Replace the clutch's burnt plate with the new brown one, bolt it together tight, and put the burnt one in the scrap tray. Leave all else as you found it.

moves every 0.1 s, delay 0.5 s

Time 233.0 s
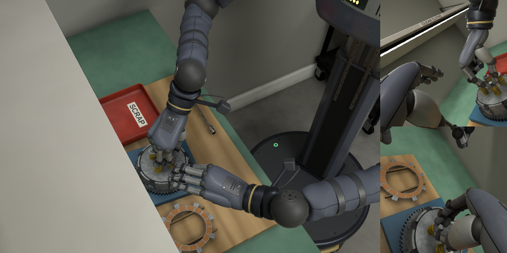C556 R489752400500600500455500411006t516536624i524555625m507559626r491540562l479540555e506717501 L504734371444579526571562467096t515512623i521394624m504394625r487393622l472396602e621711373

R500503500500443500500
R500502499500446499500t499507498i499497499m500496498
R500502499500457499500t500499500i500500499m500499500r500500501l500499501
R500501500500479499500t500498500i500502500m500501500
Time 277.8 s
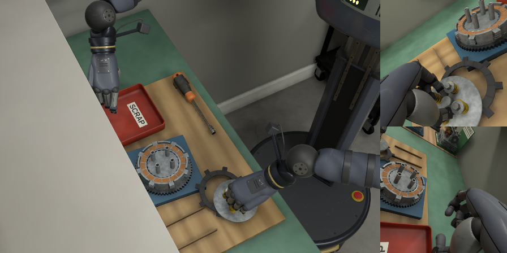C556 R452741433501599489506489401019t517523606i517571607m506543574r490540566l479539559e494693525 L529769381486598514592507538007t515470624i516439625m506457571r490460563l479461557e635705362

Lt501490497m500500497r500499498l500499498
Lm500500497l500499498
Lt501489497m500499498
Li502510497m500499498r499499499l500499499
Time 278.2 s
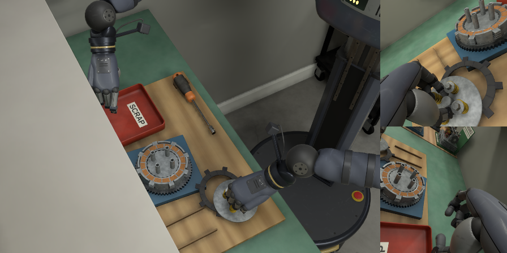C556 R452741433501599489506489401019t517523606i517571607m506543574r490540566l479539559e494693525 L529769381486598514592507538007t515470624i516439625m507456568r490461560l479460555e635705362

hold
Lr499499499
Lt501488497r500498499
Li501511496
hold
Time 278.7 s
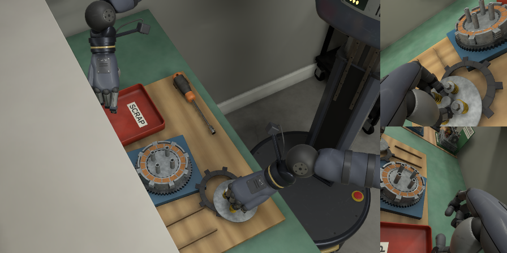C556 R452741433501599489506489401019t517523606i517571607m506543574r490540566l479539559e494693525 L529769381486598514592507538007t515470624i515440625m507456564r491460558l479459552e635705362

L500498500t501487496
L500497500i502512496
L500496500499500499500
L500494500t502486496i502513496
L500494501499500498500
L500494500499500498500
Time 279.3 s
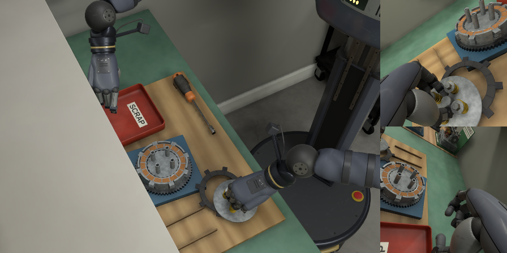C556 R452741433501599489506489401019t517523606i517571607m506543574r490540566l479539559e494693525 L529769381486598514592507538007t515470624i516440625m507455563r490457556l478458551e635705362

L500493501498500497500
L499493500498500497500
L499494500
L500495500499500498500
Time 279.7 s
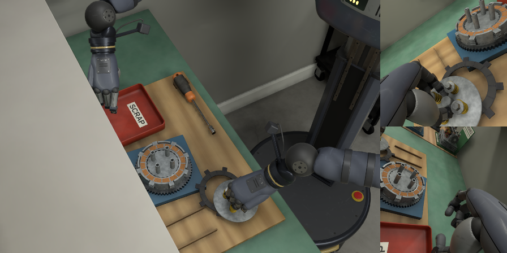C556 R452741433501599489506489401019t517523606i517571607m506543574r490540566l479539559e494693525 L529768381487598514592507538007t515469624i516439625m507455563r490457556l478458551e634705362

L501495500499500497500
L500494500498500497500
L500494500498500497500
L500495501499500498500
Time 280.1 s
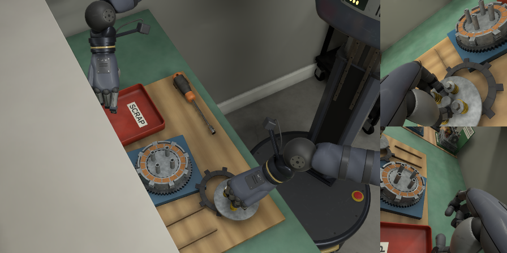C556 R452741433501599489506489401019t517523606i517571607m506543574r490540566l479539559e494693525 L529765381491599511593504538007t515469624i515439625m507455563r490457556l478458551e632703361

L500497501
hold
hold
hold
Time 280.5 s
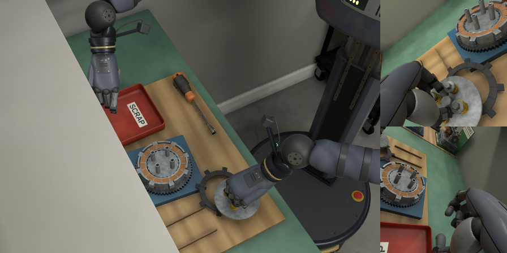C556 R452741433501599489506489401019t517523606i517571607m506543574r490540566l479539559e494693525 L529764381495599510593501538007t515469624i515439625m507455563r490457556l478458551e631702361

hold
L500498500
L500497500
L500495500
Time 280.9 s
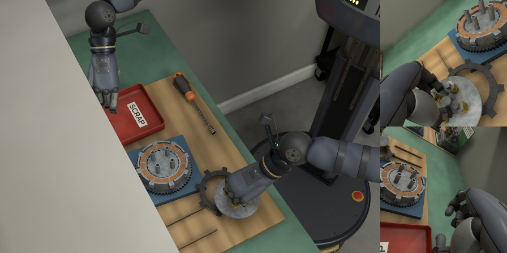C556 R452741433501599489506489401019t517523606i517571607m506543574r490540566l479539559e494693525 L529763381496600509593500538007t515469624i515439625m507455563r490457556l478458551e630701361

L501494500e498494497
L501492500
L500490500
L500488501500501499500
L500487500
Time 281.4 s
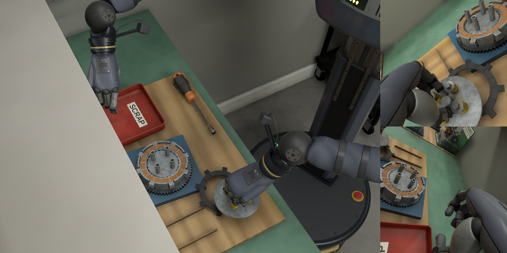C556 R452741433501599489506489401019t517523606i517571607m506543574r490540566l479539559e494693525 L529762381497600509593500538007t515469624i515439625m507455563r490457556l478458551e630701361

L499486501
L497485502
L494485503
L490486505500501500500
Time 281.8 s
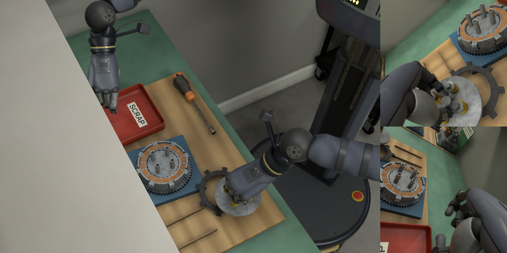C556 R452741433501599489506489401019t517523606i517571607m506543574r490540566l479539559e494693525 L529759381497600509593500538007t515469624i515439625m507455563r490457556l478458551e630699359

L486486507
L482487509
L478489511
L474491512
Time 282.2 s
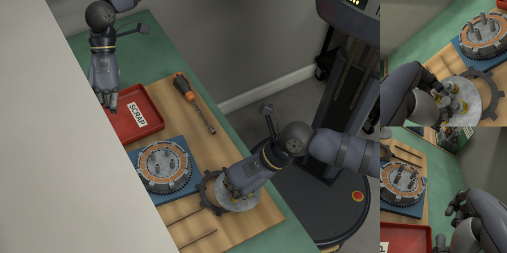C556 R452741433501599489506489401019t517523606i517571607m506543574r490540566l479539559e494693525 L528753381497600509593499537007t515469624i515439625m507455563r490457556l478458551e629696358

L471493513e471495512
L469495515500501501500e469495514
L467497517e469497518
L467498517e468497521
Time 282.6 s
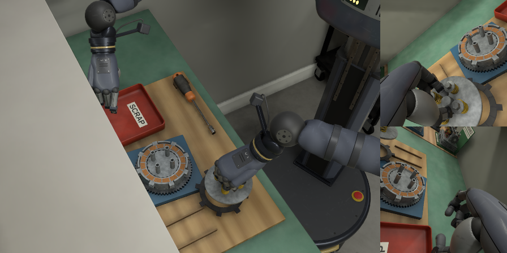C556 R452741433501599489506489401019t517523606i517571607m506543574r490540566l479539559e494693525 L522748385498600509593499536007t515469624i515439625m507455563r490457556l478458551e623695359

L467498516
L469498515499501500500
L470498515
L473499513
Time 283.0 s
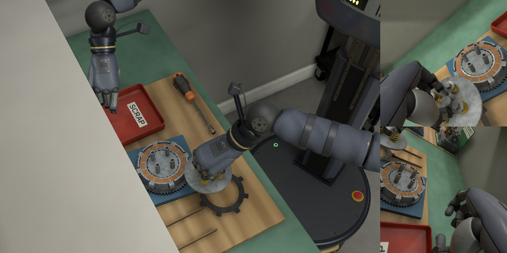C556 R452741433501599489506489401019t517523606i517571607m506543574r490540566l479539559e494693525 L509746390497600509594499535007t515469624i515439625m507455563r490457556l478458551e611693364

L477500511
L481500509
L484500508
L489501505
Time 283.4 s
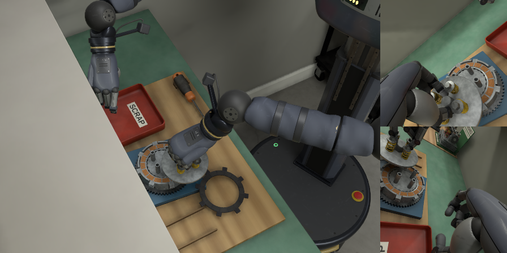C556 R452741433501599489506489401019t517523606i517571607m506543574r490540566l479539559e494693525 L495746397498600508594499534007t515469624i515439625m507455563r490457556l478458551e598692374

L493501504500501501500t501487496i503514495
L496501502
hold
hold
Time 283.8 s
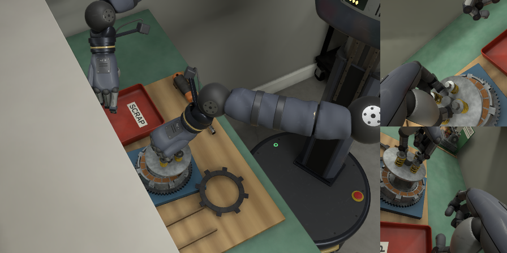C556 R452741433501599489506489401019t517523606i517571607m506543574r490540566l479539559e494693525 L485746402498600508594499534007t515469624i515439625m507455563r490457556l478458551e588690384

hold
hold
hold
hold
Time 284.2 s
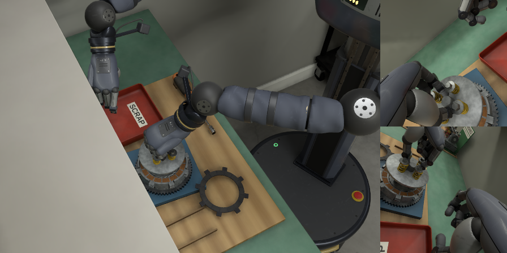C556 R452741433501599489506489401019t517523606i517571607m506543574r490540566l479539559e494693525 L482747403497600508594500533007t515469624i517439625m507455563r490457556l478458551e585689388

hold
L501500500499498500500
L501501500499497500500
L501501501499497500500
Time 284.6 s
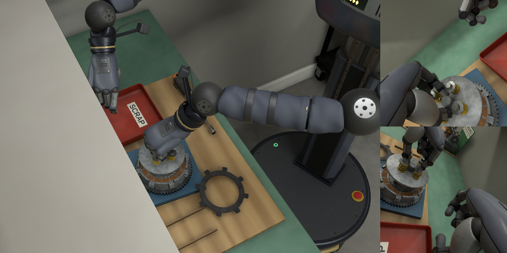C556 R452741433501599489506489401019t517523606i517571607m506543574r490540566l479539559e494693525 L482747403497600508594500533007t514469624i517440625m507455563r490457556l478458551e585690388

L501501500498497500500
hold
Lt503487496
L500499501
hold
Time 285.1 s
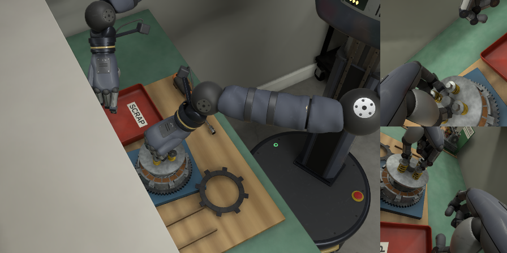C556 R452741433501599489506489401019t517523606i517571607m506543574r490540566l479539559e494693525 L482748403497600507593500536007t514469624i517440625m507455563r490457556l478458551e585690389

hold
L501500500
L501501500500499500500
L501502500
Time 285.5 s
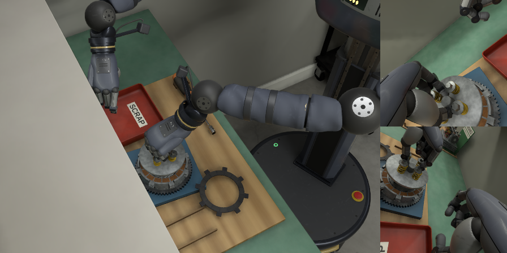C556 R452741433501599489506489401019t517523606i517571607m506543574r490540566l479539559e494693525 L482748403497600506592501538007t515469624i517440625m507455563r490457556l478458551e585690389

L500502500
hold
hold
L501499500
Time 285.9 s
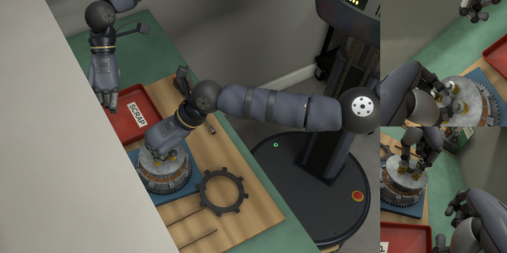C556 R452741433501599489506489401019t517523606i517571607m506543574r490540566l479539559e494693525 L482749403497600506593501538007t515469624i517440625m507455563r490457556l478458551e585690390

hold
hold
hold
hold
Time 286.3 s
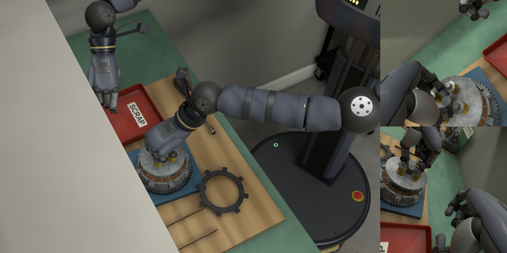C556 R452741433501599489506489401019t517523606i517571607m506543574r490540566l479539559e494693525 L482750403497600506592501539007t515469624i517440625m507455563r490457556l478458551e585691390

L501499500
L501500500
L501501500
L500502500
hold
L501501500
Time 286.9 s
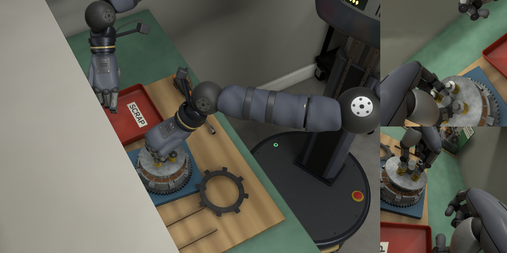C556 R452741433501599489506489401019t517523606i517571607m506543574r490540566l479539559e494693525 L482750403497600506592501539007t515469624i517440625m507455563r490457556l478458551e585691390

L501500500
hold
hold
L500501500
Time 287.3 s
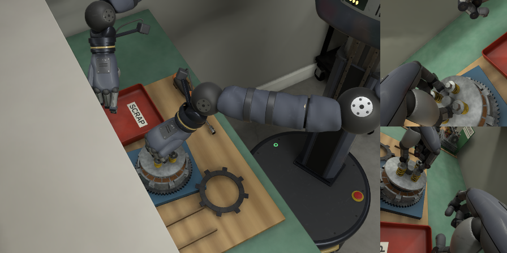C556 R452741433501599489506489401019t517523606i517571607m506543574r490540566l479539559e494693525 L482751403497600506592501539007t515469624i517440625m507455563r490457556l478458551e585691390

L500503500500501500500t503486496
L500504500
L500503500500501500500
L500503500
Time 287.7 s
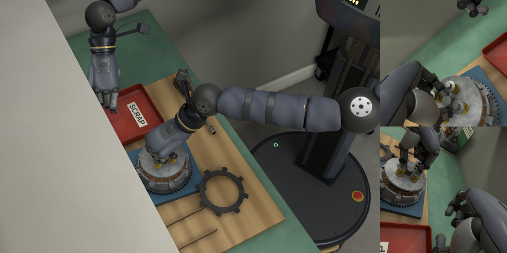C556 R452741433501599489506489401019t517523606i517571607m506543574r490540566l479539559e494693525 L482751403497600506592501539007t515469624i517440625m507455563r490457556l478458551e585691391

L500502500e498498501
L500502500e499497500
L500501500
L500501500
